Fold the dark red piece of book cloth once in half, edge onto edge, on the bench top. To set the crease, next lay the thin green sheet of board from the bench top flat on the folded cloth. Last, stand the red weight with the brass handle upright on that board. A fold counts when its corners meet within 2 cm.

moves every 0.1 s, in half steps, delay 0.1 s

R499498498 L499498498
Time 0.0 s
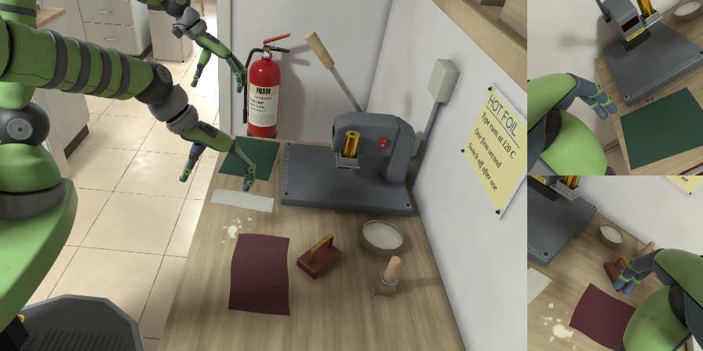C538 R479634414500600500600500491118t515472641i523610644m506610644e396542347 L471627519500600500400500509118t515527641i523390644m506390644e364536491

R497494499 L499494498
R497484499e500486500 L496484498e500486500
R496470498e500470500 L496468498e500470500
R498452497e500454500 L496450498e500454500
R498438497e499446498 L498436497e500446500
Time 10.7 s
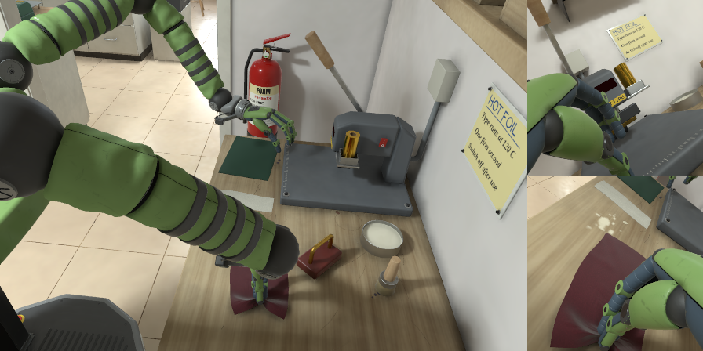C538 R506671373499599490504510599000t515530646i523541643m506542645e439554330 L522662496564567463442574533041t515487646i523431644m506431643e416568532

R501438578477500501500
R501448578477500501500
R500458569477500501500
R499472546
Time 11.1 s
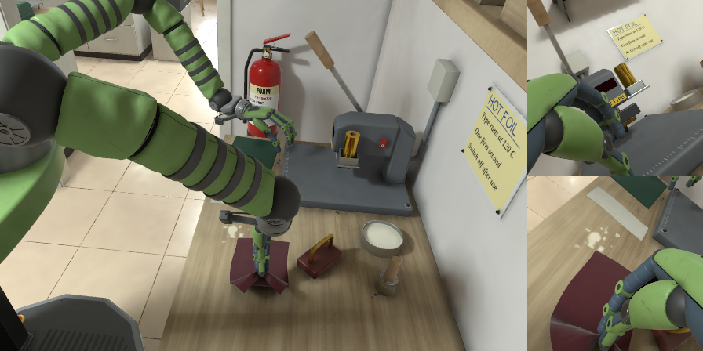C538 R507662384499598478504522597000t515531646i523541643m506542645e436549344 L522662497564567463442574533041t515487646i523431644m506431643e416568532

hold
hold
hold
hold
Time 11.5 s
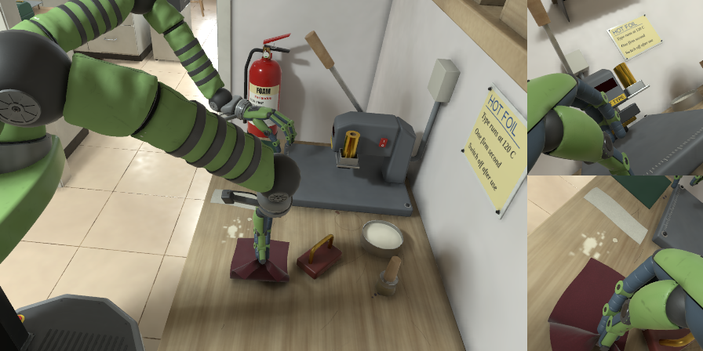C538 R507660387499597474504526597000t515531646i523541643m506542645e436548349 L522662496564567463442574533041t515487646i523431644m506431643e416568532

hold
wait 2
R498504516496500501500 L498512501
R499512532490500499500 L499528503
R500524555486500500500 L501544504
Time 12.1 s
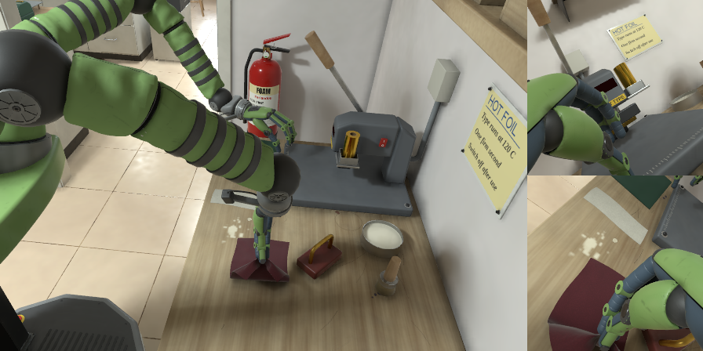C538 R507661388499596473504527596000t515531646i523541643m506542645e436549351 L522663497564567463442574533041t515487646i523431644m506431643e417570532

R500530569481500500500 L499550506
R500534577478500500500e499554601 L493544504
R499536575478500500500e498562606 L484530505
R498538570478500500500e494566597 L473516506499500498500
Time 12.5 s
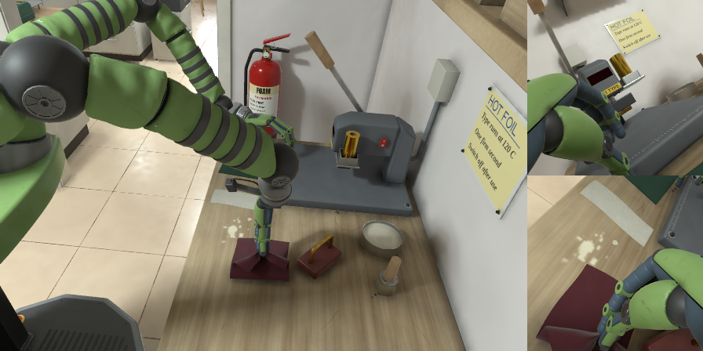C538 R507665398498593464504536593000t515531646i523541643m506542645e436556365 L522670498564567463442574533041t515487646i523431644m506431643e418576533

R497538562478500500500 L464506507
R498536552481500500500 L457500507
R499532539483500499500 L455498508t499500500
R499520524t501508500i499500499m500500498 L454498506
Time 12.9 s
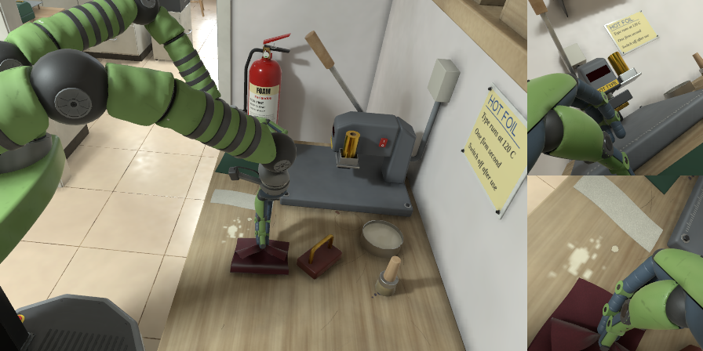C538 R507671407498589454504546588000t515531646i523541643m506542645e435566377 L517672499565567463442575533040t515486646i523431644m506431643e415575535

R499510513t501500501i500510500m500509499 L455498508
Rt500493500i501516500m500515499 L452498507t500501500
Rt500490500i500515500m499514499 L455496508t500502500
Rt500493500i500509501m500508500 L469484504
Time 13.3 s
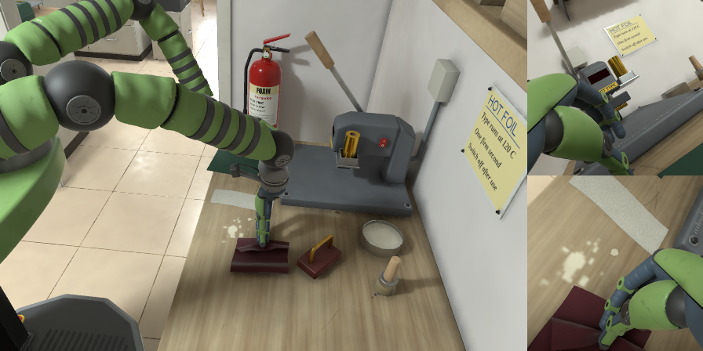C538 R508673409498587450504550587005t515530647i523550643m506551644e435568379 L511672500565567463442575533039t515486647i523431644m506431643e413574536

L484472501
L493458500
Ri500499500 L494454499t501500500
L494462499
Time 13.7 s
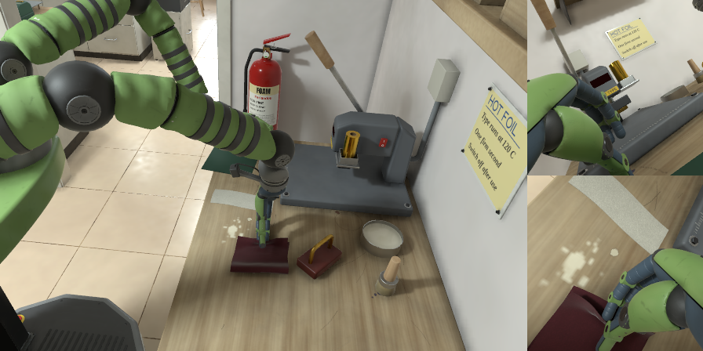C538 R508673409498587450504550587020t515523647i523559644m506559643e435568379 L508668501565567463442575533041t514488646i523431644m506431643e410568536

L494476499t500499500
hold
hold
hold
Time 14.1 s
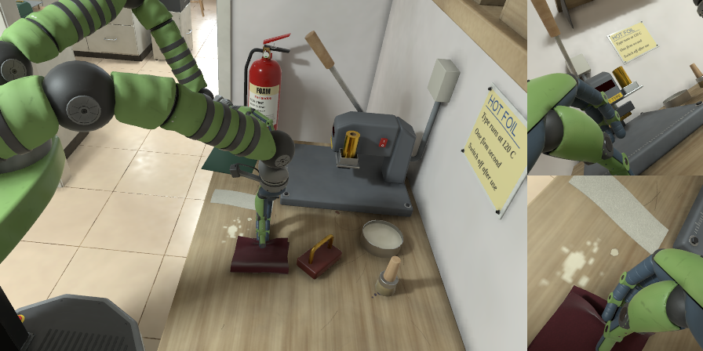C538 R508673409498587450504550587020t515523647i523558644m506559643e435568379 L507664501565567463442575533040t515487647i523431644m506431643e409566536

hold
R497486507t500494500i500506500m500506500 L471508507496500491500t500495500i500505500m500505500e483526518
R497470514t500493500i500507500m500507500 L442518517491500482500e467548534
R499444520504506499500 L402526529485500474500t500495500i500505500m500505500
R499422520511514498500 L375520536482500469500t500495500i500505500m500505500
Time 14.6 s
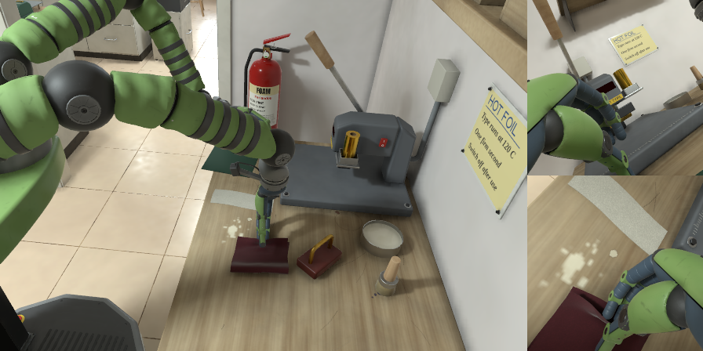C538 R508671410498587450504550587031t515518647i523564644m506565643e434567380 L503666503568562461446578531032t515482647i523436644m506436643e405571540

R501412509519524497500 L359512537481500467500t500498500i500501500m501500500
R503412498523532495500 L351504535481500467500t500491500i499505498m500502499
R508426487522540493500 L350502534481500467500t500498500i500501500m500501500
R513444484519544492500 L352506537481500467500t500491500i499506498m500504499
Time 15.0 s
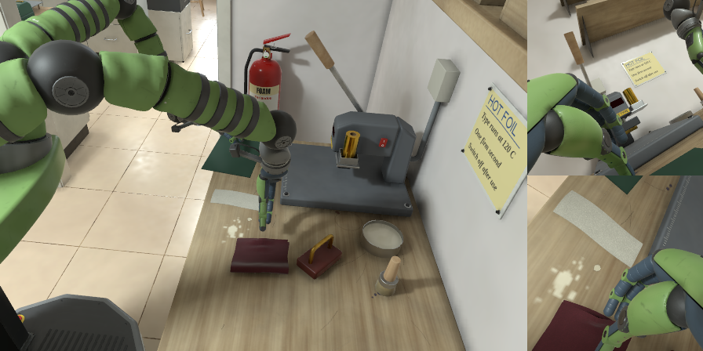C538 R508659413494591459516541590034t515517647i523565644m506566643e432556375 L482667508577546456460589523021t515476647i523441643m506438643e393579548

R518462483513548491500 L366528540479500464500t500502500i501500501m500502501
R521474484511550491500e493478493 L390554544479500464500t500503500e433632525
R522484486508550490500e487478509 L434576538481500467500
R525488486507550488500 L476582530486498475500
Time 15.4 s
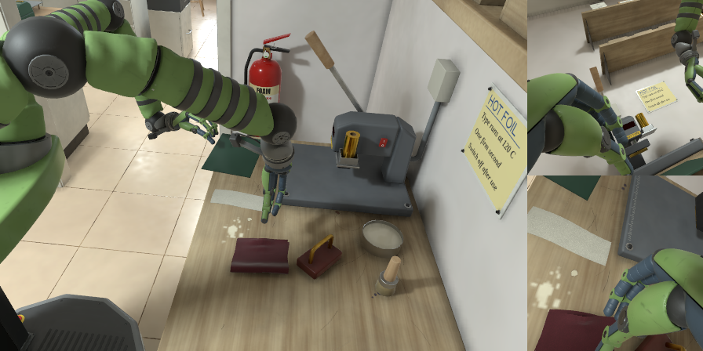C538 R511653411489594468540533585034t515517647i523565644m506566643e430550373 L463671515584525452478597512020t515476647i523441644m506441644e382596552

R526492485505550490500 L501560516492498484500
R525496484504550488500 L504536507
R526498485502550489500
R525496486502550489500
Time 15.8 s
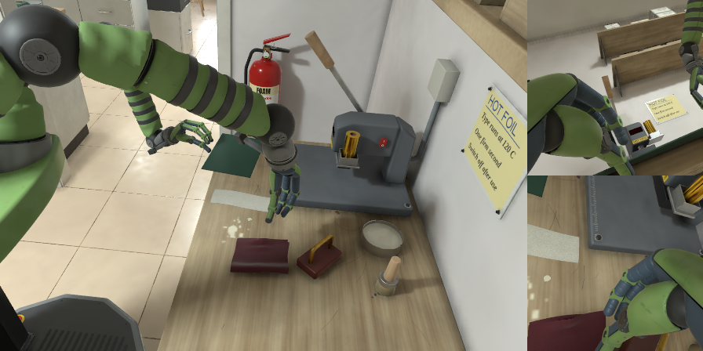C538 R515652409486596474564528572034t515517647i523565644m506566643e428548376 L462680518586515452487599507021t515477647i523441644m506441644e382609551

R525498486502550489500
R526496488502550489500
R525496486502550489500
R525496486502550489500
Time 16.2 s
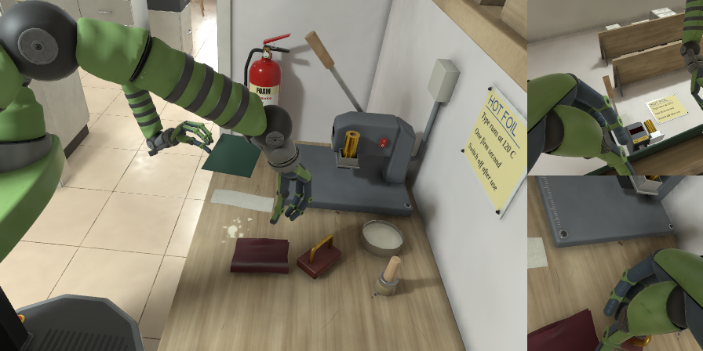C538 R519652408485597479582524552034t515517647i523565644m506566643e426549381 L462680518586515452487599507021t515477647i523441644m506441644e382609551

R525498486502550489500
R526498485502550489500
R525498486502550489500
R525498486502550489500
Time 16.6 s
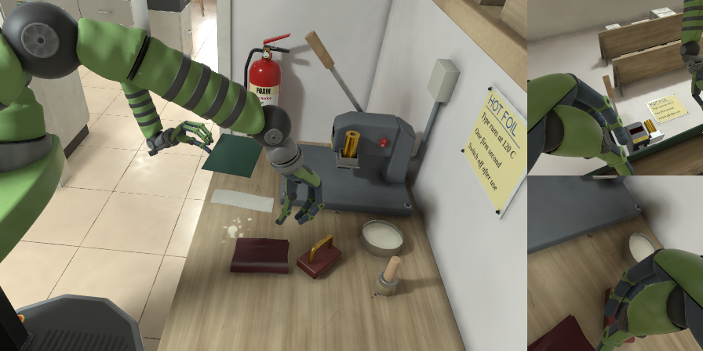C538 R523652406486598485594518528034t515517647i523565644m506566643e423552388 L462680518586515452487599507021t515477647i523441644m506441644e382609551

R523498487502550489500
R525498486502550489500
R525496486502550489500
R525498486502550489500
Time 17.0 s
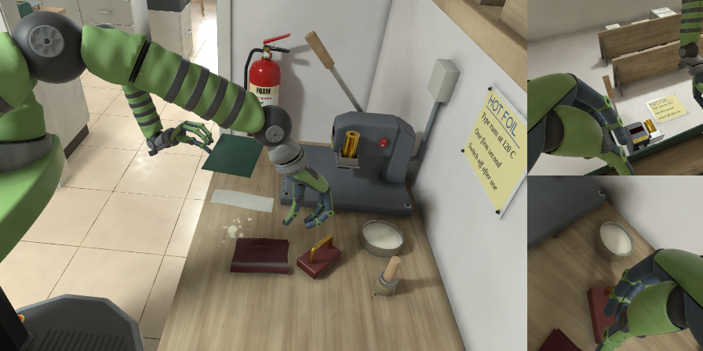C538 R528652405487599490599513502034t515517647i523565644m506566643e422558395 L462680518586515452487599507021t515477647i523441644m506441644e382609551

R523498487502550489500
R524498489502550489500e498564533
R523498487502550489500
R523498487502550489500
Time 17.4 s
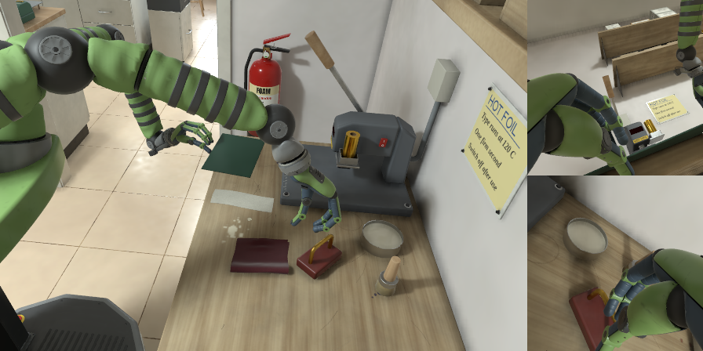C538 R532652403491599494596508475034t515517647i523565644m506566643e421567399 L462680518586515452487599507021t515477647i523441644m506441644e382609551

R523498487503550491500
R525498486503552491500
R523498485503552491500
R522498486501550490500
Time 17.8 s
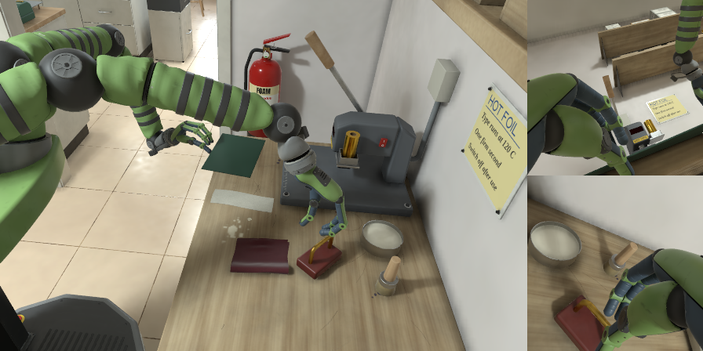C538 R536652401495600498586504450034t515517647i523565644m506566643e424576400 L462680518586515452487599507021t515477647i523441644m506441644e382609551

R518498488501544490500
R515500490502538492500
R510498493501526494500
hold
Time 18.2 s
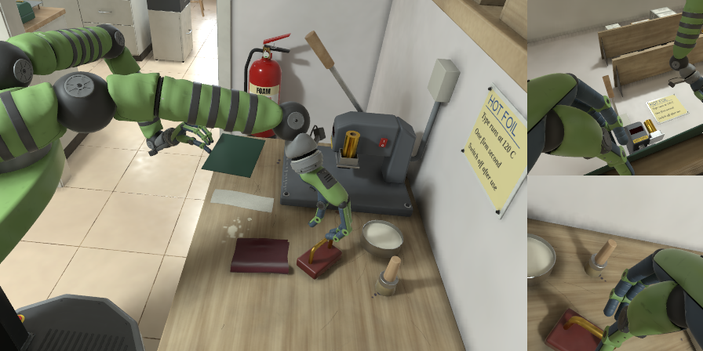C538 R540652400499600500572500431034t515517647i523565644m506566643e428583396 L462680518586515452487599507021t515477647i523441644m506441644e382609551

hold
hold
hold
hold
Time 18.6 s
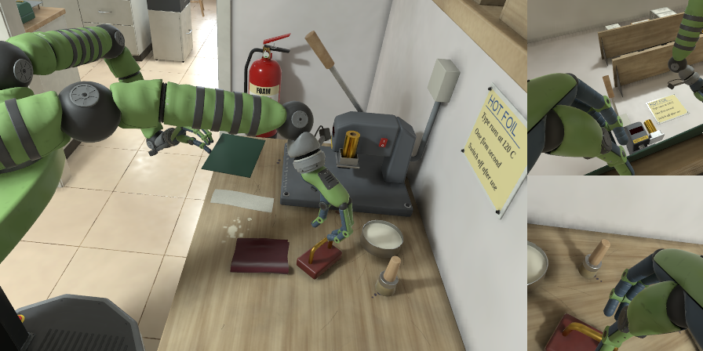C538 R541652400500600500569500428034t515517647i523565644m506566643e428584395 L462680518586515452487599507021t515477647i523441644m506441644e382609551

R496516498 L517498489
R495534496 L535498480
R497550495 L541498475
R498552497 L535498477
R498548497 L521498484
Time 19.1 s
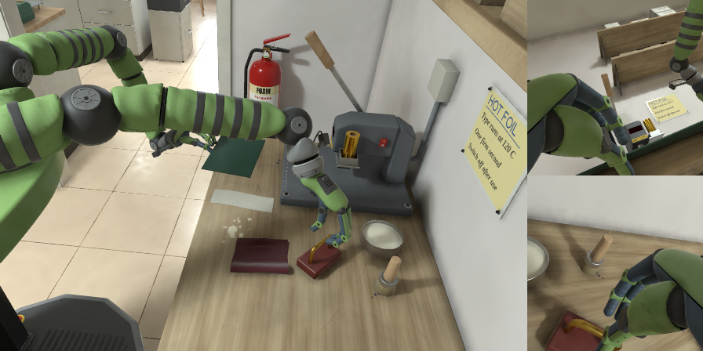C538 R540658399500600500569500428034t515517647i523565644m506566643e429587395 L467680515586515452487599507021t515477647i523441644m506441644e386610550

R496542498
R496530498
hold
hold
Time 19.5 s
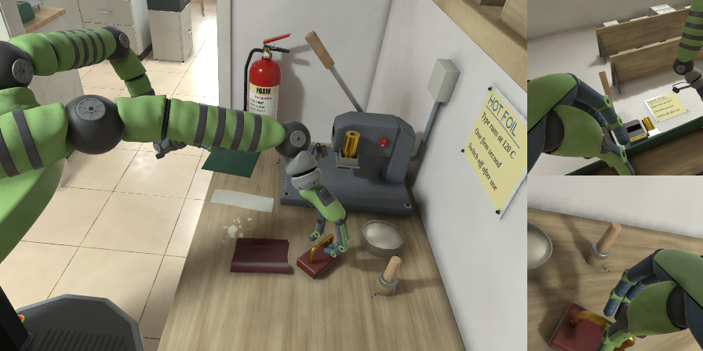C538 R540664400500600500569500428034t515517647i523565644m506566643e429590395 L469680514586515452487599507021t515477647i523441644m506441644e386610549

Rt500502500i500497500m500497500 Lt500498500i500503500m500503500
Rt500505500i500495500m500495500 Lt500495500i500505500m500505500
Ri500495500 Li500505500m500505500
Rt500505500i500495500m500495500 Lt500496500i500505500m500506500
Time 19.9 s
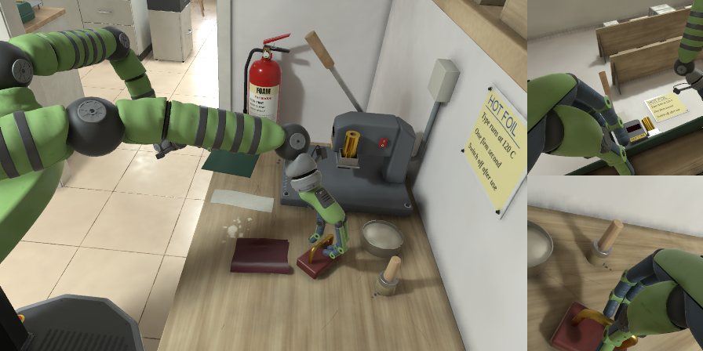C538 R540665400500600500569500428027t515520647i523561644m506562644e429591395 L469680514586515452487599507015t515475647i524445644m506445644e387610549

Rt500505500i500495500m500495500 Lt500496500i500505500m500506500
Rt500505500i500495500m500495500 L499496498i500505500m500506500
Rt500504500i500495500m500495500 Lt500501500i499506500m500501500
Rt500504500i500495500m500495500 Lt500494500i499504498m500503498
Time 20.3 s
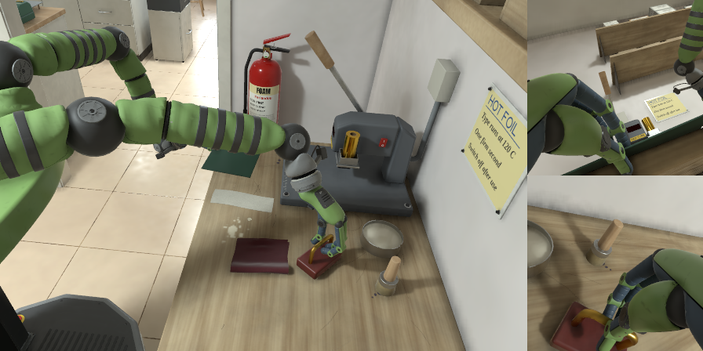C538 R540665400500600500569500428015t515525647i523555644m506556644e429591395 L469680514586515452487599507008t515473647i524450644m506450645e387610549

Rt500504500i500494500m500495500 Lt501484499i498507496m500504497
Rt500499500i500494500m500495500 Lt502476498i497510494m500506496
Ri500494500m500495500
Ri500499500m500495500 Li497513494m499509496
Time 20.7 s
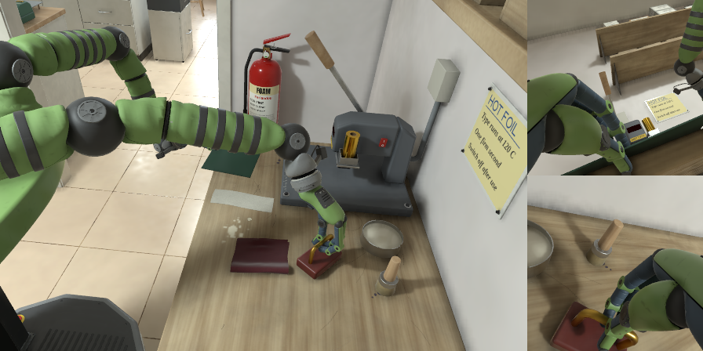C538 R540665400500600500569500428008t515527647i523549645m506550644e429591394 L469680514586515452487599507004t515469647i523450644m507450644e387610549

Rt500504500i499497498m500499499
Rt501513499i498493496m499499498
Rt501520499i497488494m499497497
Rt501521498i497488494m499495497
Rt501520498i497486494m500493497
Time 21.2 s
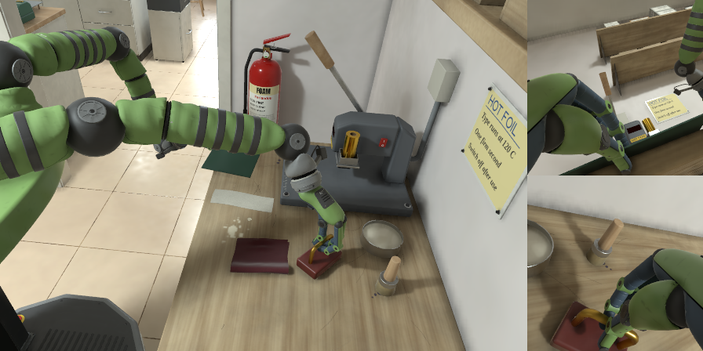C538 R540665400500600500569500428002t515531647i523547644m506548643e429591395 L469680514587515452487599507004t515469647i523450644m506450644e386610549

hold
hold
Rt502518498
hold
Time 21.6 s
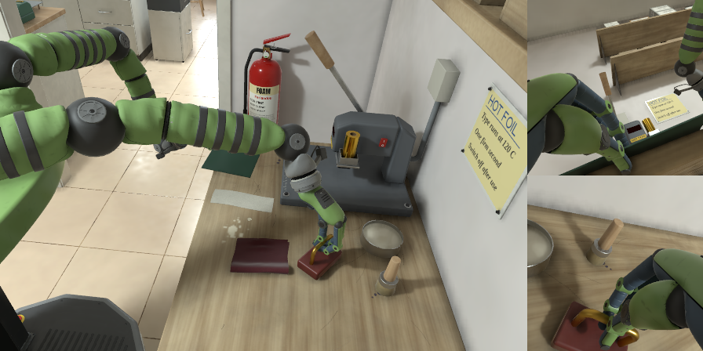C538 R540665400500600500569500428000t514532646i524546644m506547643e429591395 L469680514587515452487599507004t515469647i523450644m506450644e386610549

hold
hold
hold
L499500498
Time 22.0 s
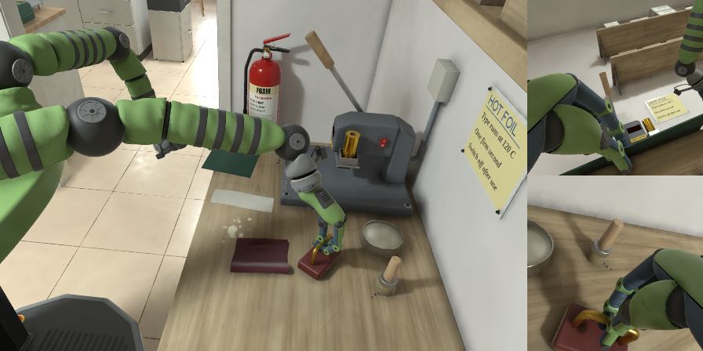C538 R540665400500600500569500428000t514532646i524546644m506547643e429591395 L469680514587515452487599507004t515469647i523450644m506450644e386610549

hold
hold
hold
R498484497502496499500t504518499 L499482498
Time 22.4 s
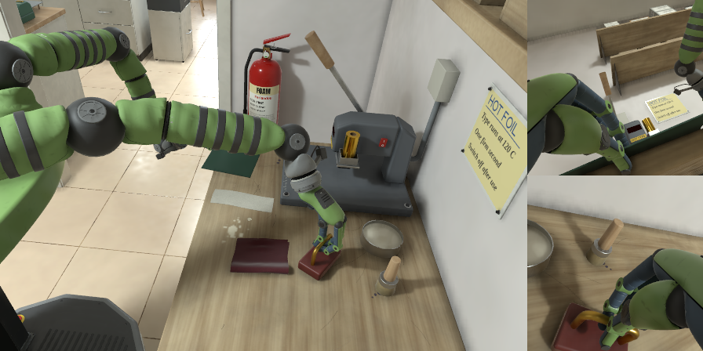C538 R540665400500600500569500428000t514532646i524546644m506547643e429591395 L469680514587515452487599507004t515469647i523450644m506450644e387610549

R498470497502492499500 L499460498
R497450495502484499500 L499432496
R497432492500474500500i495485493 L501408490
R496426486500464500500e473426520 L505388478
